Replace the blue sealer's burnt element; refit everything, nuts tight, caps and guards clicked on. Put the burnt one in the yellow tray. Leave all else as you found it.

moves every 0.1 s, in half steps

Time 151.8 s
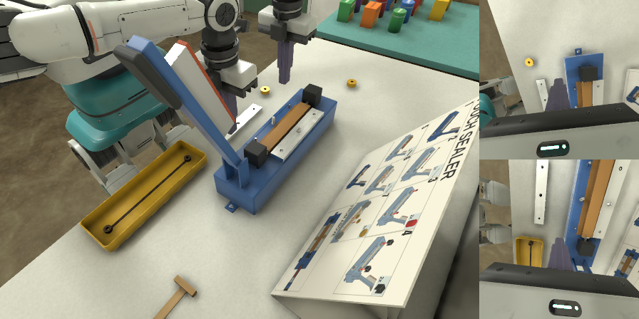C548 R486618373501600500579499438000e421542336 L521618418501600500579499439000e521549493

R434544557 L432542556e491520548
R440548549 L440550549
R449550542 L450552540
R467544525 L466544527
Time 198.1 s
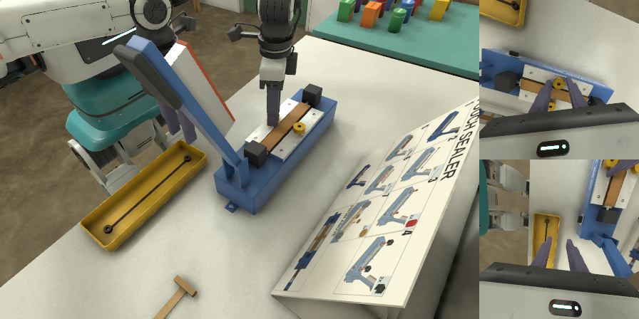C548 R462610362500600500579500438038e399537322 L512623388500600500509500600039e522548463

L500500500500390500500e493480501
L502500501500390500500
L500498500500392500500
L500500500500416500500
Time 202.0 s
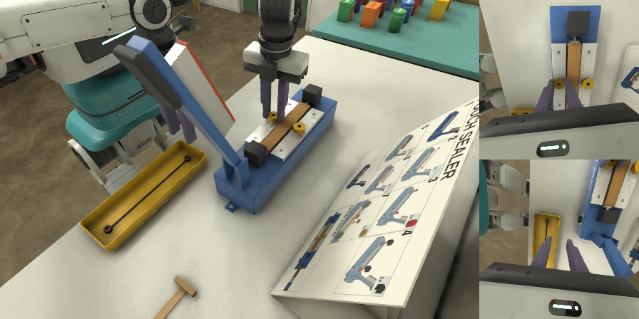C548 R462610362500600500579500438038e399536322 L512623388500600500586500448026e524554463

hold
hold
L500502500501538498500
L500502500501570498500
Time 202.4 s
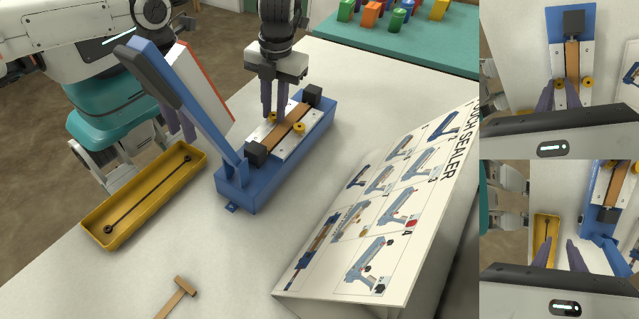C548 R462610362500600500579500439038e399537322 L512623388500600500579500439026e524555462

L500502500500580500500
L500502500500578500500e500502500
L500500500500552500500
hold
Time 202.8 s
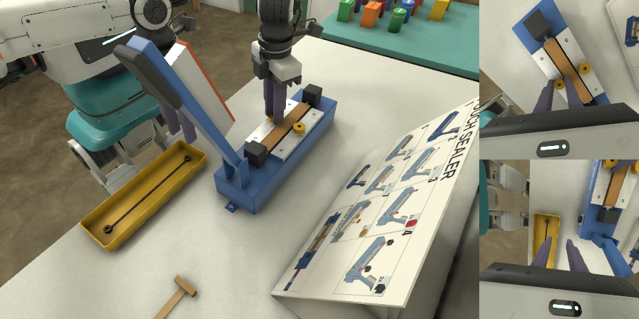C548 R462610362500600500579500439038e399537322 L512623388500600501542500409028e525556462

hold
hold
L498500499500504500516
hold
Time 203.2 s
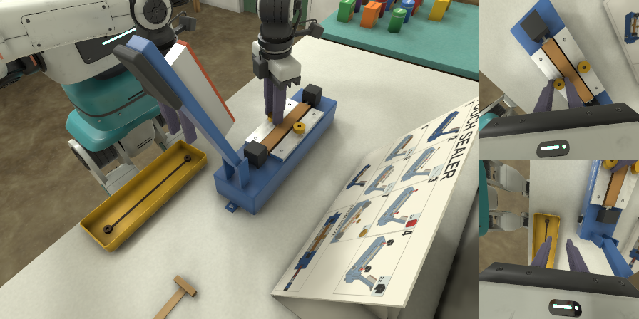C548 R462610362500600500579500438038e399537322 L512623388500600501540500408028e525556462

hold
hold
L500500500
hold
L502492501
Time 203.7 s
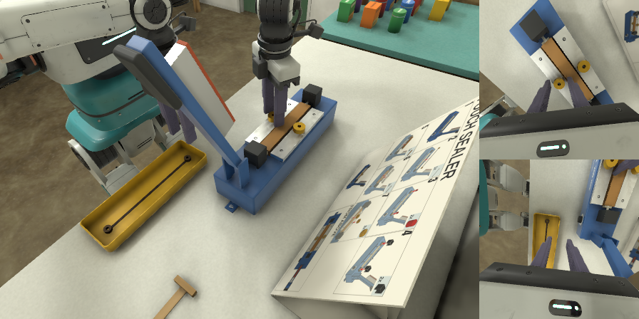C548 R462610362500600500579500438038e399537322 L512623388500600501539500408044e525556462

L500478500
L502464505500496500500
L506458515500494500500
L513458537500486500500
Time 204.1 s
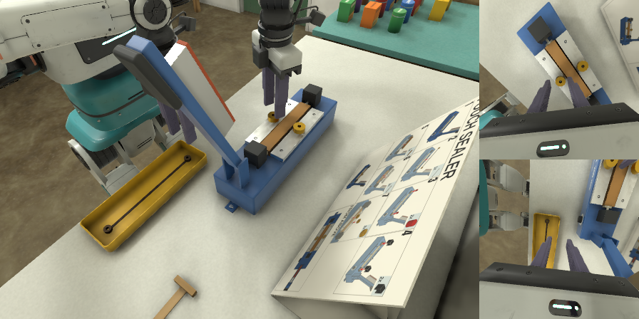C548 R462610362500600500579500438038e399537322 L512617390500600500541500409044e524553464

L522460567500474500500
L529464587500466500500
L533468597500464500500e494494596
L532472598502464501500
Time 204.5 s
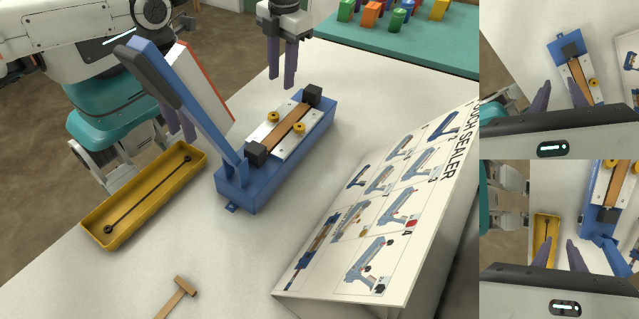C548 R462610362500600500579500439038e399537322 L518608408501600500561499421044e524552482

L531476596502464501500
L526482579502468501500
L517488555502478501500
L510494531502488501500
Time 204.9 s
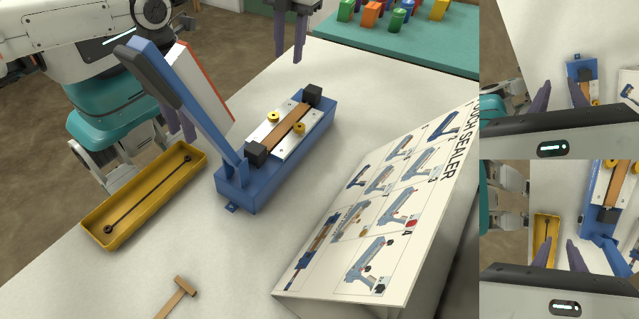C548 R462610363500600500579500438038e399537322 L524604425500600500578500437044e521555498

hold
hold
hold
L500500500
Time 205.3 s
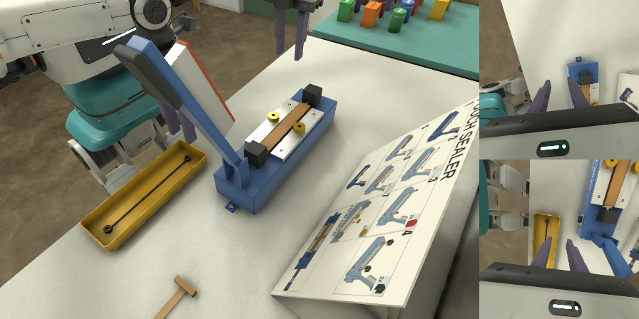C548 R462610362500600500579500438038e399537322 L524604426500600500579500439044e521555499

hold
hold
hold
hold
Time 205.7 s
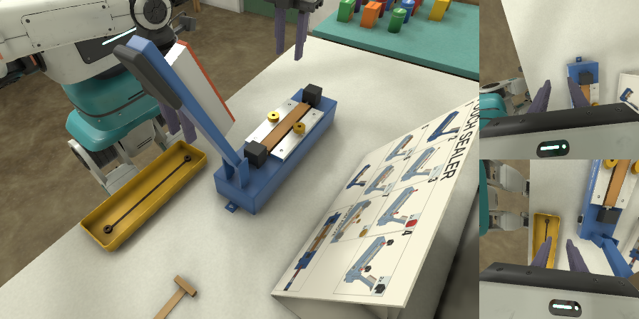C548 R462610362500600500579500438038e399537322 L524604426500600500579500438044e521555499

hold
hold
hold
hold
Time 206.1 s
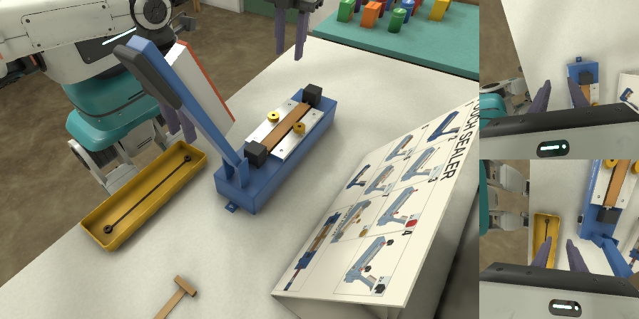C548 R462610362500600500579500438038e399537322 L524604426500600500579500438044e521555499

done
